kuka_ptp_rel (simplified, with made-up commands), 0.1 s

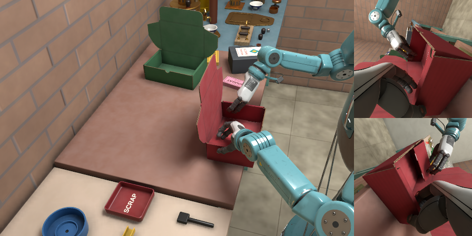R joints 18 18 -22 106 40 -65 -67, 492 -116 50, 50 -6 -86, 12 99 1, 3, tips 10 41 121, 23 58 124, 4 60 124. L joints 26 40 -47 109 43 -31 -45, 488 98 69, 63 -10 -77, -12 97 -22, 39, tips 15 -20 124, 21 -74 125, 4 -74 125. Torso joints 303. Base. Camera 327 898 849, 28 -72 -64, -95 -32 -5

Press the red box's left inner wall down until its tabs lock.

R: PTP_REL {A1 0.00, A2 -0.02, A3 -0.01, A4 -0.15, A5 0.03, A6 0.09, A7 -0.07}
R: GRIP(0.2)
L: PTP_REL {A1 0.79, A2 -1.59, A3 0.08, A4 -0.58, A5 -1.14, A6 -4.63, A7 -0.32}
L: GRIP(9.9)
L: SET_thumb({thumb_x 0.0, thumb_y -1.6, thumb_z -0.4})
L: SET_index({index_x 0.3, index_y 2.3, index_z -0.4})
L: SET_middle({middle_x 0.0, middle_y 1.9, middle_z -0.5})
